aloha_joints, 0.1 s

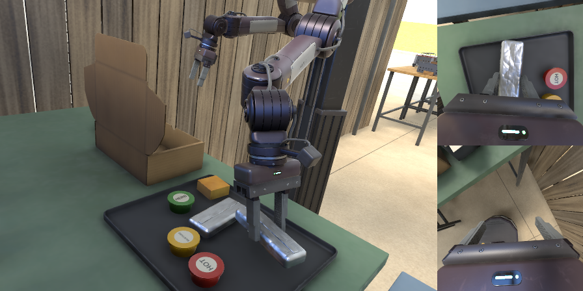R joints -33 10 -5 122 -11 -73 21, 332 -204 150, 26 0 -97, 0 -100 0, 110. L joints 20 12 37 51 37 -63 28, 407 593 63, -5 25 -97, 98 21 0, 47. Torso joints 945. Base. Camera 675 997 408, -34 -86 -39, -94 32 11
[0.354, 0.217, 0.653, 0.895, 0.648, -1.092, 0.488, 0.42, -0.580, 0.177, -0.084, 2.129, -0.190, -1.266, 0.372, 1.00, 0.945, 0.000, 0.000, 0.000]

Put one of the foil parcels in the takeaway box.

[0.282, 0.197, 0.539, 1.097, 0.782, -1.246, 0.409, 0.41, -0.580, 0.177, -0.084, 2.129, -0.190, -1.266, 0.372, 1.00, 0.945, 0.000, 0.000, 0.000]
